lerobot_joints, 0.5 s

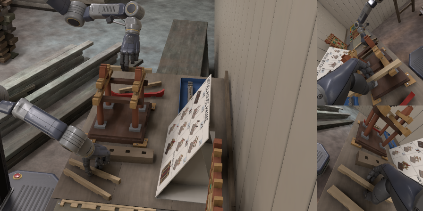R joints 56 40 -61 44 76 -70 -97, 486 -330 18, 0 0 -100, 39 92 0, 34, tips 15 22 124, 24 71 125, 6 72 125, -10 41 66, -21 39 59. L joints 31 48 -52 67 73 -89 -71, 521 126 196, -1 -1 -100, 0 100 -1, 9, tips 15 -36 124, 24 -60 125, 6 -60 124, -10 -43 56, -22 -41 51. Torso joints 704. Base. Camera 811 -1498 1026, -8 85 -52, 99 11 3
{"right_j1.pos": 55.5, "right_j2.pos": 40.4, "right_j3.pos": -60.7, "right_j4.pos": 43.9, "right_j5.pos": 76.3, "right_j6.pos": -70.4, "right_j7.pos": -96.5, "right_grip.pos": 36, "right_thumb_x.pos": 14.9, "right_thumb_y.pos": 22.4, "right_thumb_z.pos": 124.0, "right_index_x.pos": 24.0, "right_index_y.pos": 71.2, "right_index_z.pos": 125.1, "right_middle_x.pos": 6.5, "right_middle_y.pos": 71.9, "right_middle_z.pos": 125.0, "right_ring_x.pos": -9.8, "right_ring_y.pos": 40.6, "right_ring_z.pos": 65.6, "right_little_x.pos": -21.0, "right_little_y.pos": 39.3, "right_little_z.pos": 59.4, "left_j1.pos": 31.1, "left_j2.pos": 48.5, "left_j3.pos": -51.7, "left_j4.pos": 67.3, "left_j5.pos": 72.7, "left_j6.pos": -88.6, "left_j7.pos": -71.1, "left_grip.pos": 10, "left_thumb_x.pos": 15.1, "left_thumb_y.pos": -35.5, "left_thumb_z.pos": 123.6, "left_index_x.pos": 23.9, "left_index_y.pos": -59.7, "left_index_z.pos": 124.8, "left_middle_x.pos": 5.6, "left_middle_y.pos": -59.6, "left_middle_z.pos": 124.4, "left_ring_x.pos": -9.9, "left_ring_y.pos": -42.7, "left_ring_z.pos": 55.9, "left_little_x.pos": -21.8, "left_little_y.pos": -41.4, "left_little_z.pos": 50.9, "t1.pos": 704.0, "forward.pos": 0.0, "left.pos": 0.0, "turn_left.pos": 0.0}

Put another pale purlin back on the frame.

{"right_j1.pos": 55.5, "right_j2.pos": 40.4, "right_j3.pos": -60.7, "right_j4.pos": 43.8, "right_j5.pos": 76.3, "right_j6.pos": -70.4, "right_j7.pos": -96.5, "right_grip.pos": 9, "right_thumb_x.pos": 14.9, "right_thumb_y.pos": 33.4, "right_thumb_z.pos": 124.1, "right_index_x.pos": 23.6, "right_index_y.pos": 57.6, "right_index_z.pos": 124.9, "right_middle_x.pos": 6.5, "right_middle_y.pos": 58.8, "right_middle_z.pos": 125.2, "right_ring_x.pos": -9.8, "right_ring_y.pos": 40.6, "right_ring_z.pos": 65.6, "right_little_x.pos": -21.4, "right_little_y.pos": 39.3, "right_little_z.pos": 58.8, "left_j1.pos": 31.0, "left_j2.pos": 48.5, "left_j3.pos": -51.7, "left_j4.pos": 67.1, "left_j5.pos": 72.7, "left_j6.pos": -88.6, "left_j7.pos": -71.2, "left_grip.pos": 22, "left_thumb_x.pos": 15.0, "left_thumb_y.pos": -27.9, "left_thumb_z.pos": 123.9, "left_index_x.pos": 23.9, "left_index_y.pos": -67.1, "left_index_z.pos": 125.0, "left_middle_x.pos": 5.7, "left_middle_y.pos": -66.9, "left_middle_z.pos": 124.6, "left_ring_x.pos": -10.0, "left_ring_y.pos": -42.3, "left_ring_z.pos": 56.9, "left_little_x.pos": -21.1, "left_little_y.pos": -40.6, "left_little_z.pos": 51.5, "t1.pos": 703.9, "forward.pos": 0.1, "left.pos": 0.0, "turn_left.pos": 0.0}
